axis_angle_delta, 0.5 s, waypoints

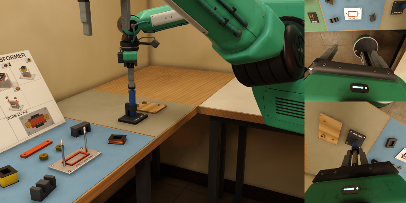R 663 33 144, 0 0 -100, -70 71 0, 25. L 437 331 383, 0 0 -100, 0 -100 0, 110. Base. Camera -176 873 466, 63 -71 -32, -76 -65 -2

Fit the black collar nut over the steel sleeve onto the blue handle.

right position: 0.0 -0.1 -0.1; rotation: 0.00 0.00 -1.00 61.0; gripper: 0.0
left position: 0.0 0.0 0.0; rotation: 0.79 -0.61 0.08 0.1
base: 0.0 0.0 0.0
